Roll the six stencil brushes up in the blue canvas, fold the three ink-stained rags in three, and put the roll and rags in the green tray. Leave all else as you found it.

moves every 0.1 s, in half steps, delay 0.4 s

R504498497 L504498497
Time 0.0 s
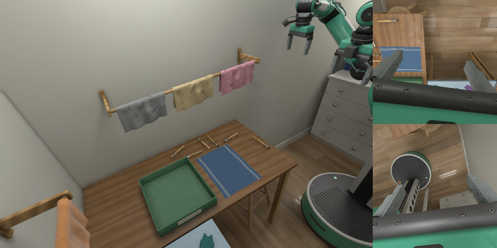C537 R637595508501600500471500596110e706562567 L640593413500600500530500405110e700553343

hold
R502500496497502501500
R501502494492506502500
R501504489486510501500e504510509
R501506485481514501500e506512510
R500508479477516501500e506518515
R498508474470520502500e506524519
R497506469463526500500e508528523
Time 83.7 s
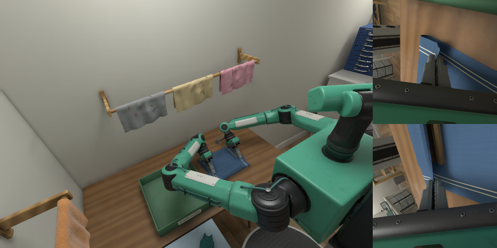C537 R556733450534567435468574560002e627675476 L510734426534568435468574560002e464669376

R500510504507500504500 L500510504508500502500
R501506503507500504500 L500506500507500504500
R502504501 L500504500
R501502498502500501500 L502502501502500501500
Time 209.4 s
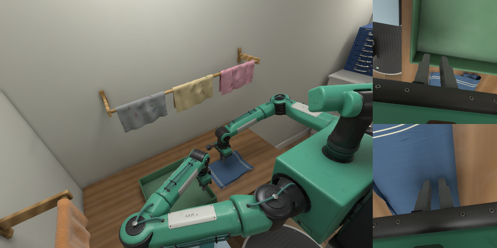C537 R528732445500600500454500589014e614655475 L493710387500600500453500588018e447644307

R503504499
R503502499
R503504499
R503498499
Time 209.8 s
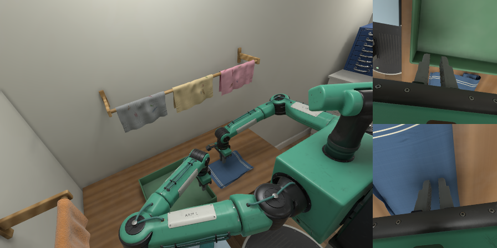C537 R528733446500600500454500589014e614655474 L493710387499600500453500588018e447643307

hold
hold
hold
hold
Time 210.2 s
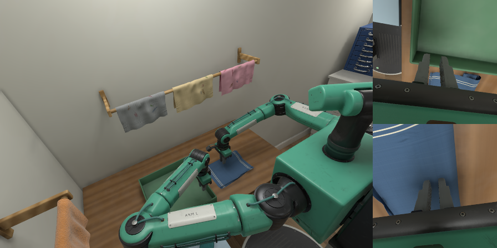C537 R528734445500600500454500589014e614655474 L493710387499600500453500588018e447643307

hold
hold
hold
R502500501
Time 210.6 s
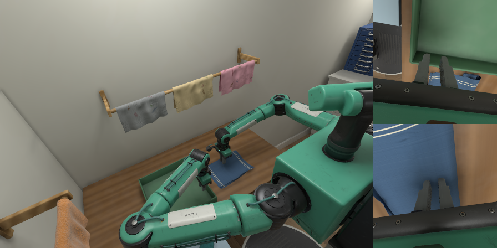C537 R528734446500600500454500589014e614655474 L493710387500600500453500588018e447643307

R500500504
R499498506
R499498506
R496500507
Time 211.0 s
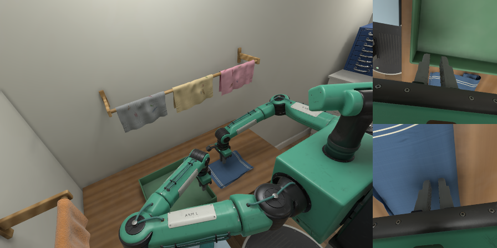C537 R528734446500600500454500589014e614655474 L493710387499600500453500588018e447643307

R496500507
R498498508
R498498508
R498500508
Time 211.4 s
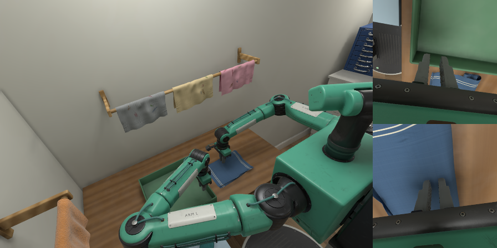C537 R527734447500600500454500589014e614655474 L493710387499600500453500588018e447643307

R498500508
R498500508
R498500508
R498500508
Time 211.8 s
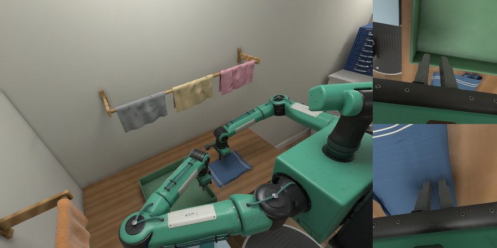C537 R526734449500600500454500589014e613655474 L493710387499600500453500588018e447643307

R498498508
R498498508
R498500508
R498500508
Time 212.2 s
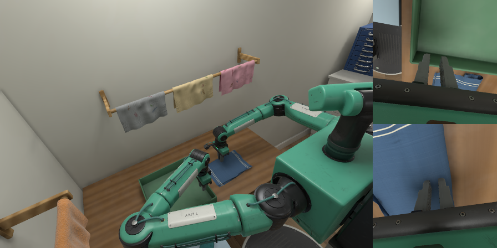C537 R525734451500600500454500589014e613656474 L493710387499600500453500588018e447643307

R498498508
R498498508
R498500508
R498500508
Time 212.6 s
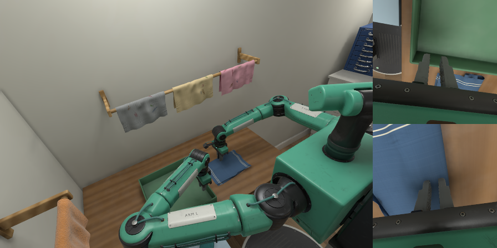C537 R524734453500600500454500589014e612656474 L493710387499600500453500588018e447643307

R498498508
R498498508
R499500506
hold
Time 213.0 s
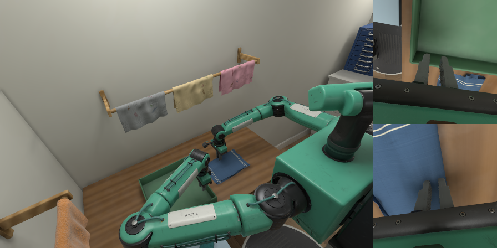C537 R523735455500600500454500589014e612657473 L493710387499600500453500588018e447643307

R500498500
hold
hold
hold
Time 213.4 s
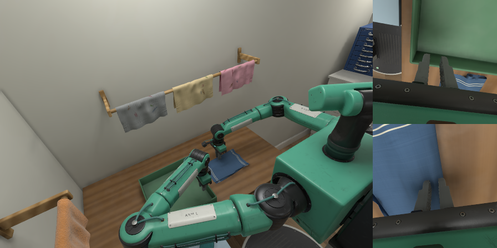C537 R522735456500600500454500589014e612657473 L493710387499600500453500588018e447643307

R503492499
R503484499
R508476498
R515470492500500500503 L504498500500500500503
R529474489 L511502506
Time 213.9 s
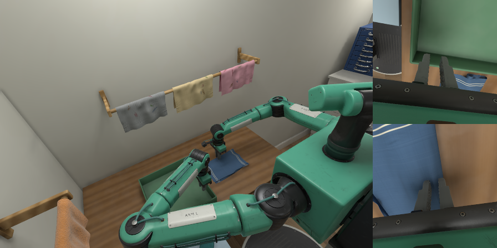C537 R522735456500600500454500589014e611657473 L493710387499600500453500588018e447643307

R545484484500500500505 L519506515
R557492479 L536514531
R565498476500500500504e545494518 L549520543500500500506
R569502474e548494517 L557524549
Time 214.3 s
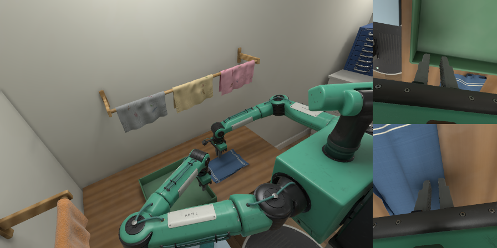C537 R524730455500600500454500589017e615654475 L493710387500600500453500588021e447643308

R569502474500500500503e542492514 L560526553
R567500473e545496513 L558528552
R567498473 L553530549500500500503
R566500475 L544534545
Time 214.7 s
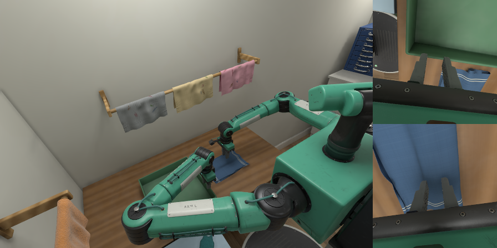C537 R535728451500600500454500589023e622652478 L500713393500600500453500588027e446644320

R561504476499500497503 L534538539
R547508480 L524538531
R535512485 L516538525e511516538
R524516490 L511532517
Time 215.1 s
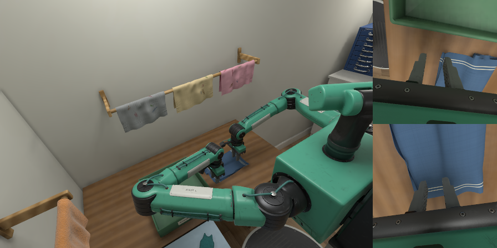C537 R549728446499600500454499589026e633651481 L512720405499600500453500588030e447646342

R517518493 L508524511
R512514495 L504518505
R506508497 L502510501
hold
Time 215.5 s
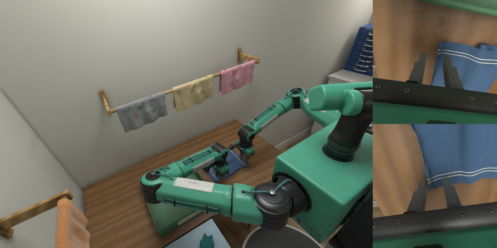C537 R561731441500600500454500589029e641653482 L517730413499600499453500588030e451652355

hold
L503498499
hold
hold
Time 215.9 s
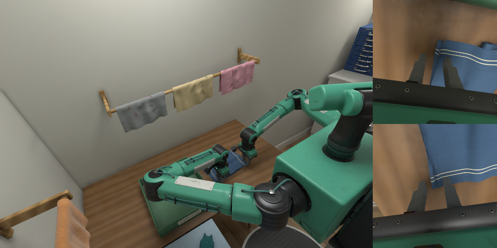C537 R563734441500600500454500589029e642654482 L518734414499600500453500588030e451653356

R501502498 L500502500
R501506498502500501497 L500504500500500500497
R502510501 L499508502
R502512501 L498512504
R500514500 L501514503
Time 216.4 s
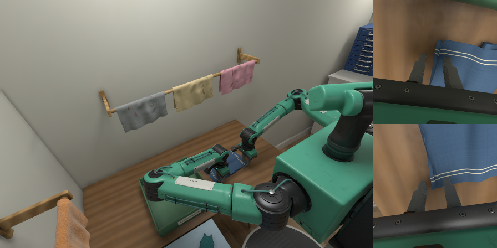C537 R562734441500600500454500589029e642654482 L518734414499600500453500588030e451653356

R501514498 L501512503
R503512499 L499510502
R503510499 L500510500
R501508498 L501508498
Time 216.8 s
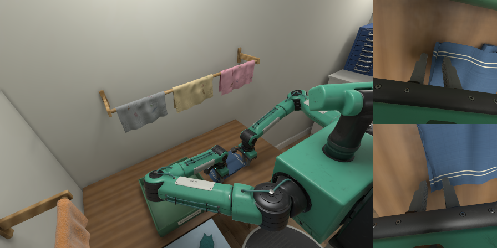C537 R562736441500600501454499589026e642656482 L517736415499600500453500588027e452654356

R501506498 L501506498
R503504499e500500500 L503504499
R503504499e502500501 L503502499
Re500500500
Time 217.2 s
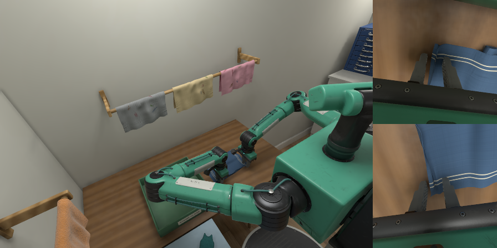C537 R562739441500600500454500589026e641657482 L517739415499600500453500588027e452656356

hold
hold
hold
hold
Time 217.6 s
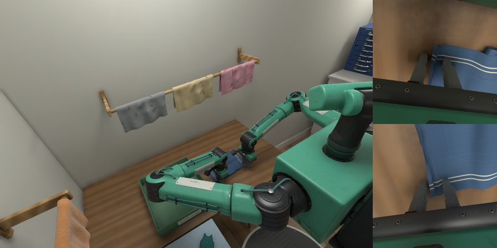C537 R563741441500600501454500589026e641658482 L517740415499600500453500588027e452657357

hold
L501500498
R501500498 L501502498
R501502498 L501504498
R501504498500500500493 L501504498500500500493
hold
R501502498498500499493 L501504498500500500497
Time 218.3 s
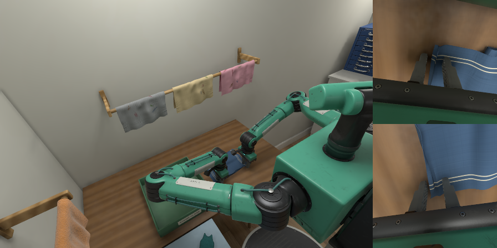C537 R562741441500600501454500589026e641658482 L517740415499600500453500588027e452657357

R503502499497500501497 L501502498
L502502496500500500497
hold
R503502499501500498493 L501502498498500499494
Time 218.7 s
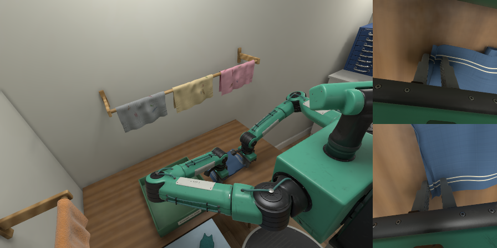C537 R562741441500600501454499589019e641658482 L517740416499600500453499589018e452657356

L501502498
R501502498500500500497
hold
R504504497500500500505
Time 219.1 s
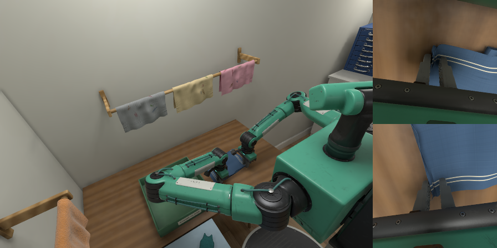C537 R562741441499600500454500589017e641658482 L517740416499600501453499588015e452657356

hold
R503502499
hold
R501502498498500499497 L501502498500500500497
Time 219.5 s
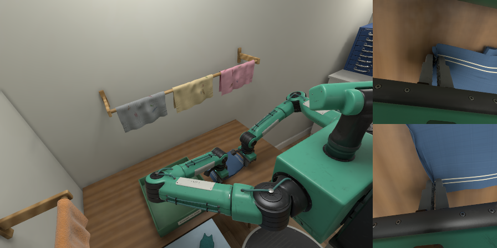C537 R562741441500600501454499589004e641658482 L517740416500600500453500589008e452657356

hold
R503502499500500500497 L501502498500500500497
hold
hold
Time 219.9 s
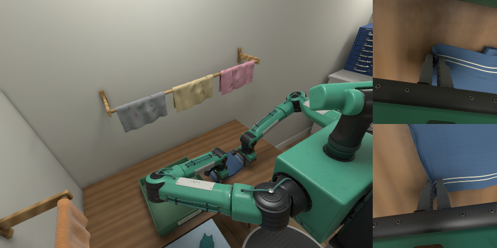C537 R562741441500600500454500589008e641658482 L517740416500600500453500589008e452657356

R503504499500500500504 L501504498499500502504
hold
R503502499 L501502498
hold
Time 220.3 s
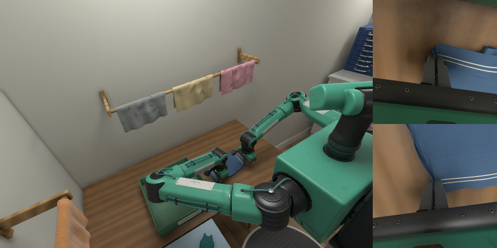C537 R562741441500600500454500589002e641658482 L517740416500600501454499589002e452657356

hold
R503498499 L502496496
R503490499502500501500 L502490496502500501500
R501478498505498503500 L503480495504500500500
R502470496507498504500 L503472495506498501500
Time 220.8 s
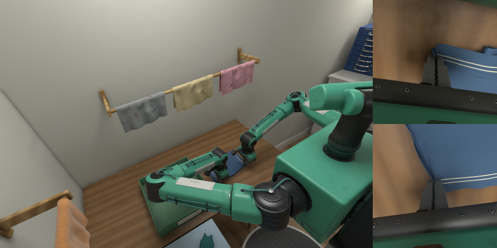C537 R562741441500600500454500589002e641658482 L517740416499600500454499589002e452657357

R501464498507500504500 L502466496507498504500
R501464503507500504500 L502464501507500504500
R499464506509500505500 L500464504507500504500
R498464508509500505500 L497464505509500505500
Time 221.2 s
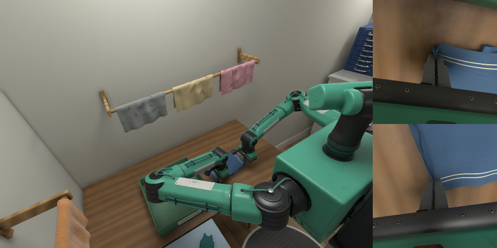C537 R562737441498600503453496588002e641656482 L517737415499600503453497588002e451655355

R499464506509500505500 L497464505509500505500
R496464507509500505500 L498464508509500505500
R494464511509500505500 L497466510509500505500
R495466513511500506500 L494466511509500505500
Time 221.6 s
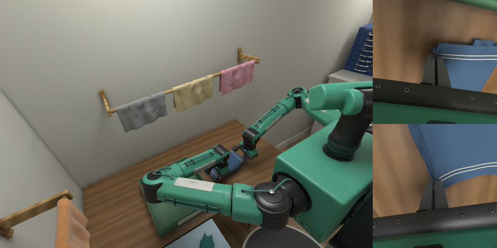C537 R562729442495599509453489588002e642651483 L517729416495599509453490588002e451652353

R493468517511500506500 L494466515509500505500
R492470519509500505500 L493468517509500505500
R491468520509500505500e499474497 L492470519509500505500
R489468519509500505500 L490470518509500505500e501480503
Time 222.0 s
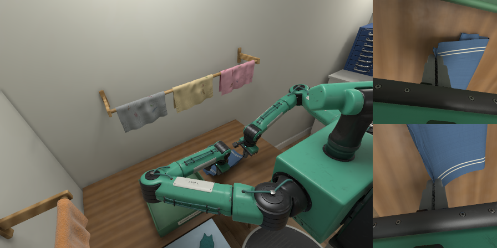C537 R561722444491598515454482587002e642647483 L516722418492599515454483587002e450649352

R490470518509500505500e496480498 L490470518509500505500
R491470520511500506500e503488499 L491468520509500505500
R489478524511500506500 L491476520509500505500
R487476527509500505500 L488474526509500505500
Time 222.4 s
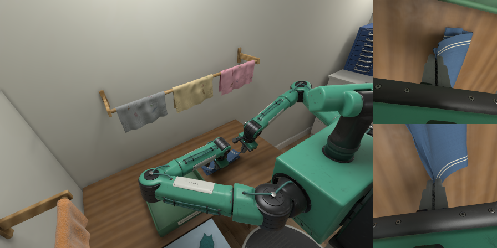C537 R558716449488597522455474585002e643642483 L514716422489597521454476586002e450647352

R486478529509500505500 L487476527509500505500
R486480529511500506500 L487480527509500505500
R486480529511500506500 L487480527509500505500e502488505
R486482526509500505500 L486482526509500505500
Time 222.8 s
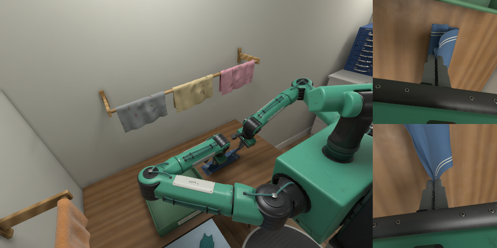C537 R555710454484594529456467583002e643638483 L511710427486595528455469584002e450643351

R488484523507500504500 L486482526509500505500
R492484519505500503500 L488482526509500505500
R494482515505500503500 L490482522507500504500
R496484511 L493484517505500503500
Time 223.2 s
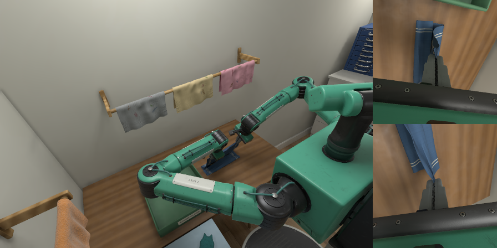C537 R552705461481591536457459581002e643636482 L508705433483593534456462582002e450641352

R495484509504500502500 L495484513
R495484509 L496484511502500501500
R497486510502500501500 L495486509502500501500
R497488510502500501500 L495486509504500502500
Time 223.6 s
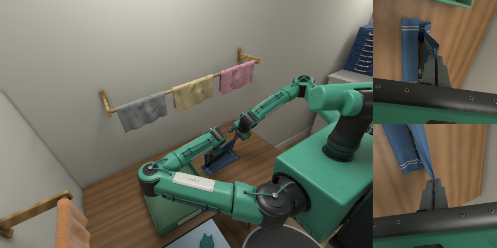C537 R550702465479589539458455579002e644633482 L505702439480590539458456579002e450640353

R497490505 L497486510
R499492502502500501500 L497486510
L496490507502500501500
R502498501 L498492504
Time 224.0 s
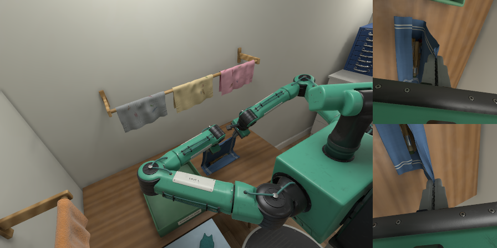C537 R548699467478589541458454578002e644632482 L503699441479589541458454579002e451639353

hold
hold
hold
hold
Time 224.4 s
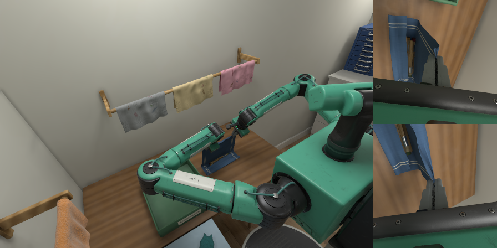C537 R548699468478588541458453578002e644632482 L502697443479589541458454578002e451638354

hold
hold
R502496496 L504498497
R503494495 L504496497
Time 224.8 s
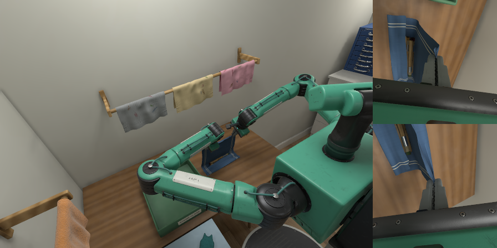C537 R548699468478588541458453578002e644632482 L502697443479589541458453578002e451638354

R505494496 L505492496
R506492494 L506490494
R507490492 L505490491
R505490491 L505490491499500502500
R505490491 L507490492
R505490491 L507490492
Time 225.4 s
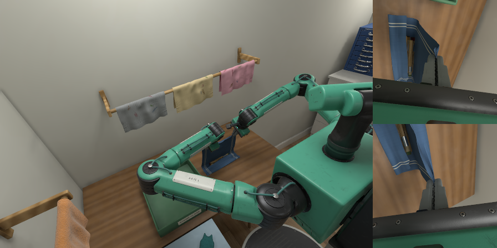C537 R548698467478588541458453578002e644632482 L503696443479588541458453578002e451638353

R507490492 L507490492
R507490492 L505488491502500501500
R505490491 L504488493
R504492493 L506490494
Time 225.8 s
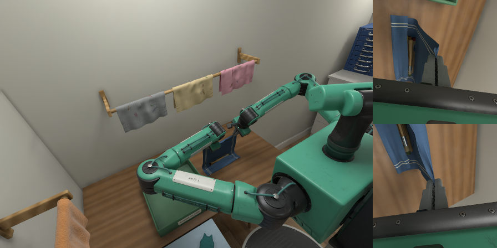C537 R549696466478588541458453578002e644630482 L504694441478589541459454578002e451636353

R503494495 L505494496
R504496497 L504496497
R504496497
hold
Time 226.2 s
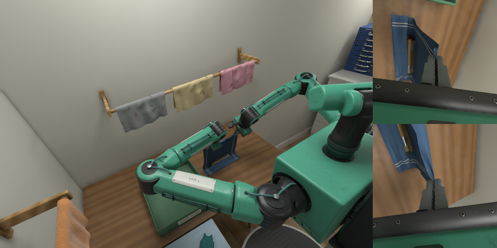C537 R550694464478588541458453578002e644629482 L504692440478588542459453578002e451636352

hold
hold
L501498498
hold
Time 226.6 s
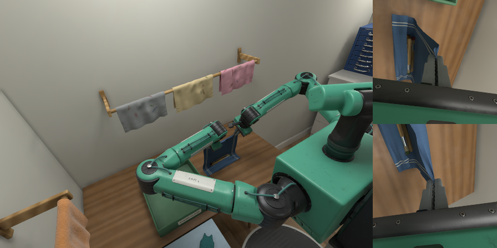C537 R550693464478588541458453578002e645629482 L505692440478588542459453578002e451635352

R502500496500502500500 L503498495
R505500491 L506500489498500499500
R510502482498500499500 L510502482e501492498
R513504475495500497500 L516504475496500498500e499496497
R519506469495500497500 L520506468495500497500e499502497
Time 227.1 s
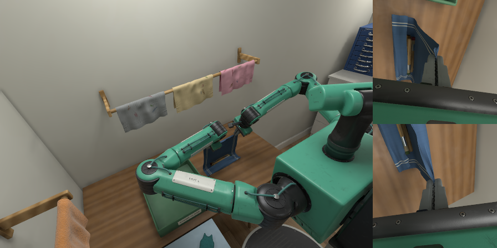C537 R550694464478588541459453578002e644629482 L505692439478588542459453578002e451635352

R521508466495500497500 L519508465493500496500
R520510468493500496500 L519510465493500496500
R518512467491500495500e496506500 L519512465491500495500
R518516467491500495500e497504501 L519514465490500497500
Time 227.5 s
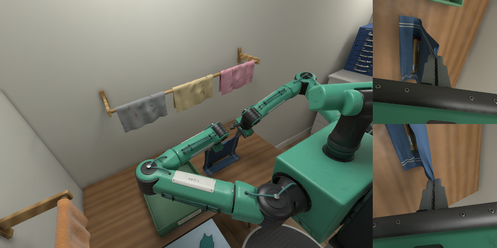C537 R553695459480590539458456580002e644629482 L507693434479590539458456579002e450635351

R518518467491500495500 L519516465490500497500
R520518468491500495500 L519518465491500495500
R519518469491500495500 L518520467491500495500
R516522470489500494500 L517522468489500494500
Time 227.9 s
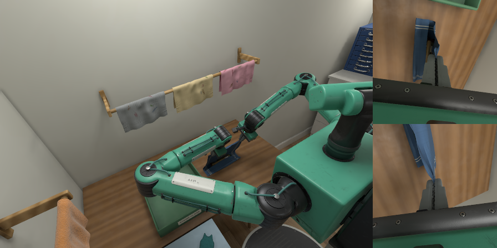C537 R556697453482592534457461582002e644630482 L511695427482592534457462582002e450635350

R515524472488500493500 L518526471488500493500
R514526474488500493500 L518528471488500493500
R515528472487500495500 L517528473489500494500
R516528475489500496500 L515530472489500494500
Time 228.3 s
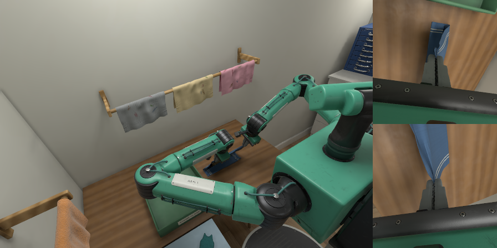C537 R560702446486595528456469584002e643632482 L515700420485595528456469584002e450637349

R514528478491500495500 L514530474489500494500
R511530479491500495500 L512530477491500495500e501510503
R511532481493500496500 L511532481491500495500
R511534483493500496500 L511534483493500496500
